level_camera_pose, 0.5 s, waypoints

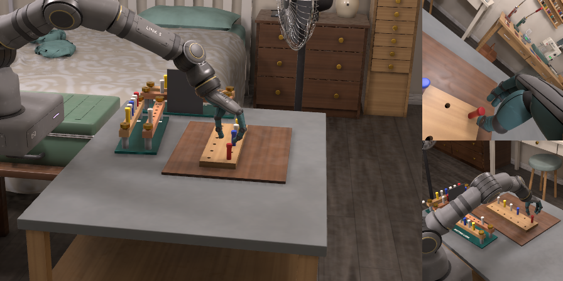R 56 576 1623, 0 100 0, 90 0 -44, 28, tips 13 19 104, 17 60 105, 4 60 105. Base. Camera 662, 1 34 94, 100 -2 0
R514644656500600500590500456028t500500500i500500500m500500500 B500500500

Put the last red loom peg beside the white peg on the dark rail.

R514652656500600500590500456012t500508500i500493500m500490500
